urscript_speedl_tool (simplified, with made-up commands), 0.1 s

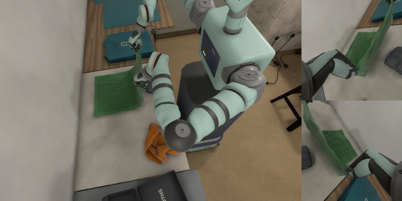R -115 632 712, 8 100 3, -91 9 -41, 0, tips 13 32 105, 14 43 105, 5 37 53. L -73 633 457, 9 100 -2, 98 -9 -18, 0, tips 15 -33 104, 14 -47 105, 5 -38 52. Base. Camera 1648, -4 86 51, 100 5 0

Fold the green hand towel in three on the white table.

right: speedl(in_tool([-0.001, 0.010, 0.022, 0.00, 0.00, 0.00]), a=5)
right: rq_move(255)
right: set_thumb([0.000, 0.000, 0.000])
right: set_index([0.000, 0.000, 0.000])
right: set_middle([0.000, 0.000, 0.000])
left: speedl(in_tool([-0.003, -0.009, 0.022, 0.00, 0.00, 0.00]), a=5)
left: rq_move(255)
left: set_thumb([0.000, 0.000, 0.000])
left: set_index([0.000, 0.000, 0.000])
left: set_middle([0.000, 0.000, 0.000])
set_base([0.000, 0.000, 0.00])
